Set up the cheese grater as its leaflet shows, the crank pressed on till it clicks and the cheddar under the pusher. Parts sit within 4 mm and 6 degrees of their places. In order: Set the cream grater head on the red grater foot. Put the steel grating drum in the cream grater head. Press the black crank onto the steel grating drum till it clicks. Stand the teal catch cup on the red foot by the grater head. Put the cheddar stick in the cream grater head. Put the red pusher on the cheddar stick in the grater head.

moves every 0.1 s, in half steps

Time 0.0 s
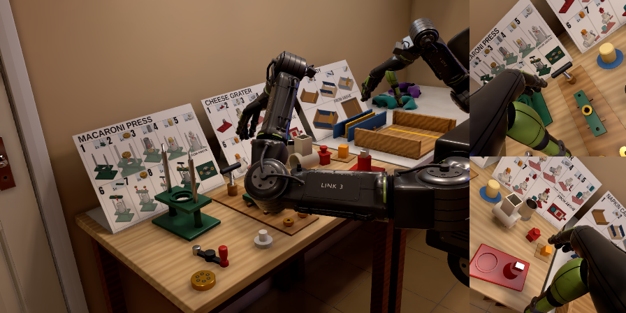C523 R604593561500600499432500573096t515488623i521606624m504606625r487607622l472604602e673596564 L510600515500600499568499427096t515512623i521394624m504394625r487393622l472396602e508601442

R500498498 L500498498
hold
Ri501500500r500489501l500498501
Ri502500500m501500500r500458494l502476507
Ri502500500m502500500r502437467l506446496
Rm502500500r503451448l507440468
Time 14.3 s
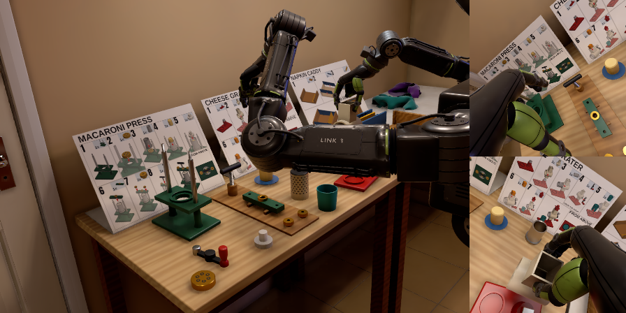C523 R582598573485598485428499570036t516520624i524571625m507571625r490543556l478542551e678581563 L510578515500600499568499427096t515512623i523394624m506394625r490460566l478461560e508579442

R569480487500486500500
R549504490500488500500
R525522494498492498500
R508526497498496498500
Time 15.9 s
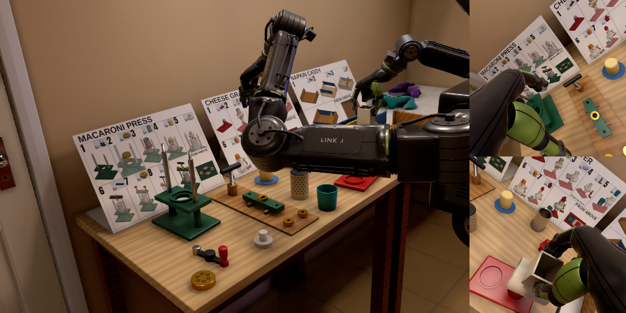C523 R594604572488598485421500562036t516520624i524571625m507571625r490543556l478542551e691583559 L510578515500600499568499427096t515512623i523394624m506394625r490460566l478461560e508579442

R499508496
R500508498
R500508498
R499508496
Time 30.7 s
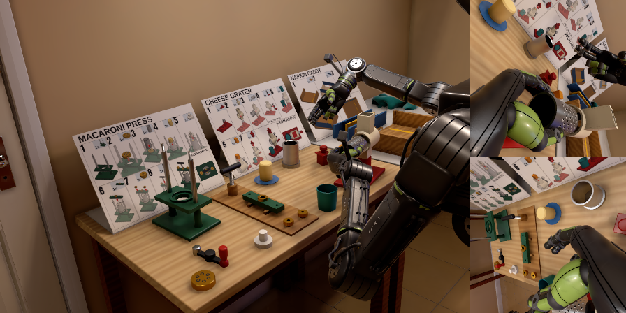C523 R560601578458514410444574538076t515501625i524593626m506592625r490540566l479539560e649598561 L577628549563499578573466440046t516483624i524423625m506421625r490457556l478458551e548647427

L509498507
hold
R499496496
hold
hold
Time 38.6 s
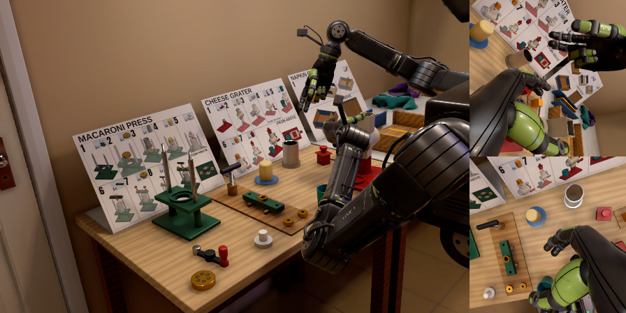C523 R545587559459559431484570569067t515506625i524588625m506588625r490540566l478539560e631577548 L573604548563498578573467440084t515503624i524404625m506403625r490460566l478461559e533637435

B496558498
B496563499
B496567499
B495569498
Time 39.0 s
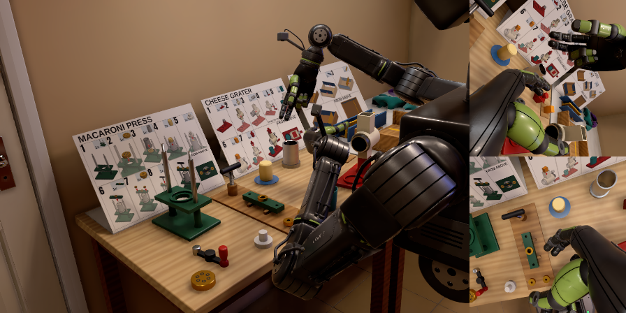C523 R528587541459559431484570570067t515506625i524588625m506588625r490540566l478539560e613578529 L556604530563498578573467440084t515503624i524404625m506403625r490460566l478461559e515637416

B495570498
B495570498
B495570498
B495568498
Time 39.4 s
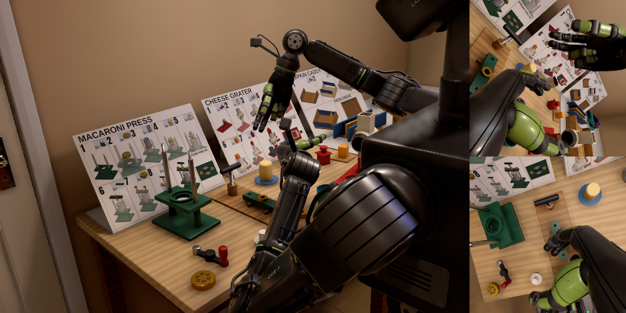C523 R505587517459559431485570570067t515506625i524588625m506588625r490540566l478539560e593578506 L533604505564498577572467440084t515503624i524404625m506403625r490460566l478461559e494637394

B496565499
B496561499
B496556498
B496551498
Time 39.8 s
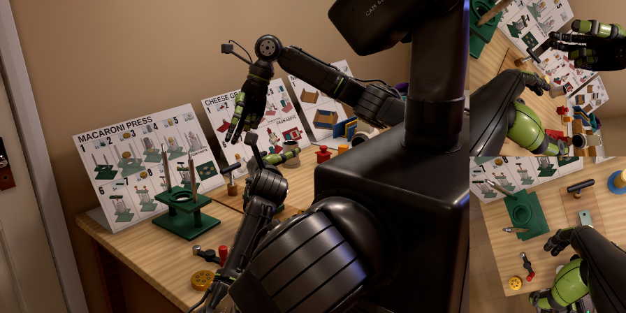C523 R486587497458560431485570570067t515506625i524588625m506588625r490540566l478539560e574578487 L514604486564498577572467439084t515503624i524404625m506403625r490460566l478461559e475637376

B497545499
B497537499
B498529499
B499521500
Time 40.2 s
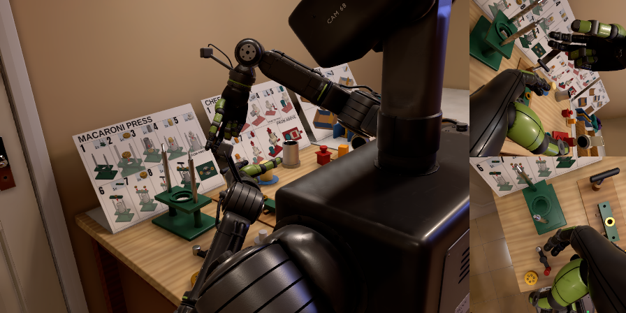C523 R475587485458560432485570570067t515506625i524588625m506588625r490540566l478539560e563578475 L503603473564498577572467439084t515503624i524404625m506403625r490460566l478461559e464637364

B499513500
hold
hold
hold
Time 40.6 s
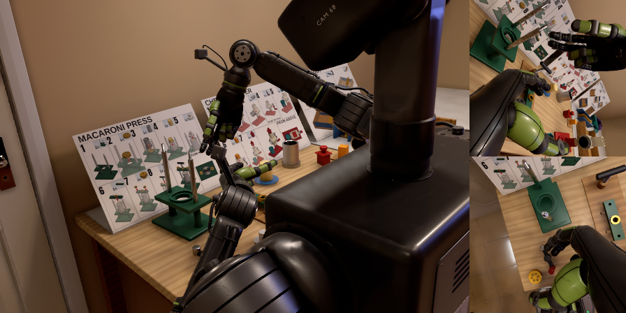C523 R473587483458560431485570570067t515506625i524588625m506588625r490540566l478539560e561578473 L501603471564498577572467439084t515503624i524404625m506403625r490460566l478461559e461637361

hold
hold
Rt500501500i500497501m500499501 L495496493
Rt500504500m500498500 L490494487498500502500
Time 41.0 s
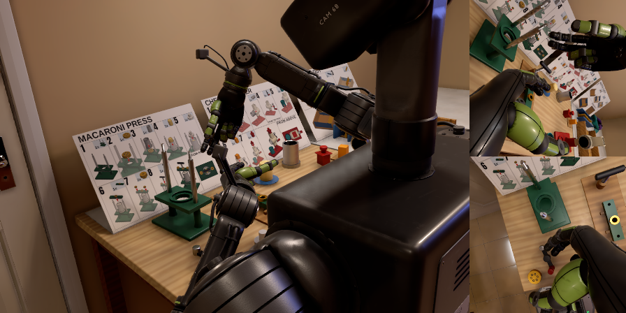C523 R473587483458559431485570570067t515506625i524587625m506588625r490540566l478539560e561578473 L501603471564498577572467439084t515503624i524404625m506403625r490460566l478461559e461637361

Rt500514499i500492500m500493499r500500498l501501498 L481490479495502507500
Rt500504500i500498500m500498500r500500501l501500500 L460480464490504514500
Rt501515498i499492499m500491499r500500499l500500499 L439474449487506520500e413456477
Rt500495500i500502500m500500501r500500501l500500501 L430470438485508523500e404444466
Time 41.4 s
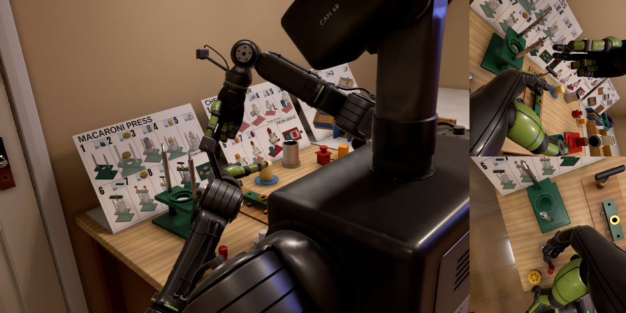C523 R474587483458559431485570570053t515514624i524582625m506583625r490540565l479539559e561578473 L495601466565507575573468440084t515503624i524404625m506403625r490460566l478461559e450632358

R499498496m500501500 L427468434483508523500e407436460
R499508492505502495500 L427468434484508525500e416434456
R498520488510504488500 L427468434484508525500e421432449
R495534479515508479500t500499500 L427468434484508525500
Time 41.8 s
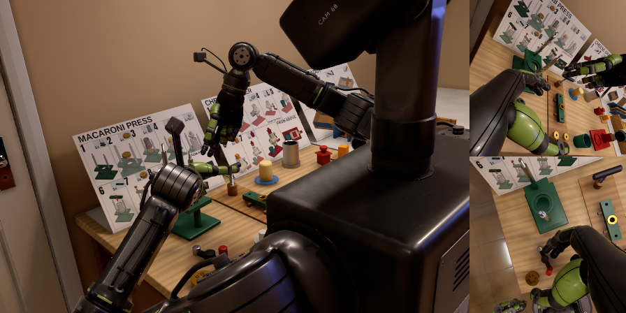C523 R473590483460564434489568572058t515510624i524583625m506583625r490540566l479539560e561578473 L477595450566530569575474439084t515503624i524404625m506403625r490460566l478461559e431618348

R491544471518510475500 L425468437484508525500
R489550465520510473500 L425468437484508525500
R488550463522510470500 L425468437484508525500
R489550465522510470500e460494490 L427470436483508523500
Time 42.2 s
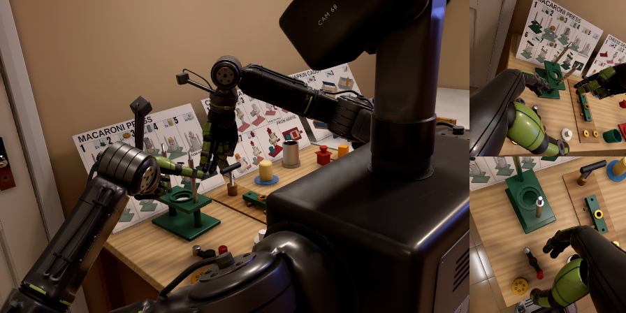C523 R471600477468577446505559581058t515510624i524583625m506583625r490540566l479539560e555578471 L463589438563547562576480438084t515503624i524404625m506403625r490460566l478461559e421605335

R489552467522508472500e462480490 L427470436481506523500e485466466
R490554473522510472500e462470488 L430470440483506523500e480450450
R493556479520510473500e455478485 L439474447485506521500e479442445
R495556481520510471500e450484479 L453478459488504516500
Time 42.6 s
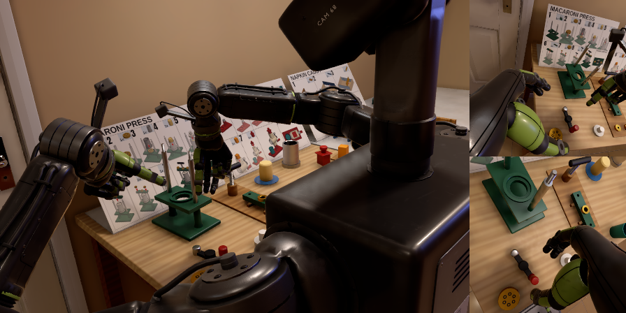C523 R469615471484592463525540588058t515510624i524583625m506583625r490540566l479539560e547574469 L445583422556566551576485437084t515503624i524404625m506403625r490460566l478461559e416593323

R495560483522510470500e443484474 L472488476492504511500
R494560487522510472500e439484469 L488494490
R494562487522510472500
R496560488520510473500
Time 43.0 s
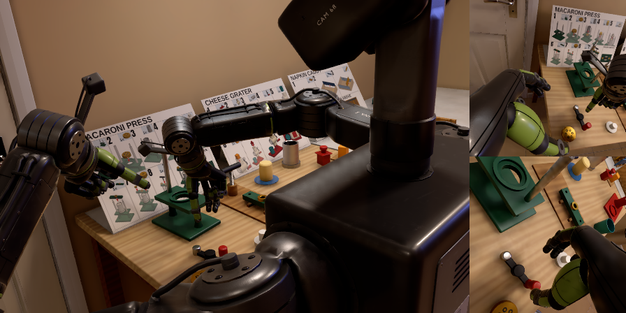C523 R468629469503598479538518591058t515510624i524583625m506583625r490540566l479539560e534572462 L441582419553570548576486436084t515503624i524404625m506403625r490460566l478461559e416591321

R498560488520508473500
R499548492515506479500
R501534496510504488500
R504516499505502495500
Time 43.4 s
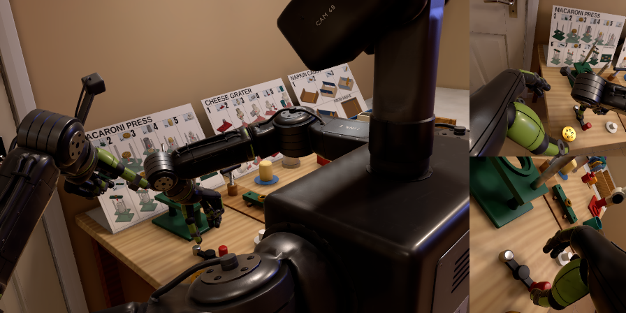C523 R468639468517598489544502590058t515510624i524583625m506583625r490540566l479539560e524578455 L441582419553570548576486436084t515503624i524404625m506403625r490460566l478461559e416591321

R504504499 L504496501
hold
hold
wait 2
R504498501 L504498499
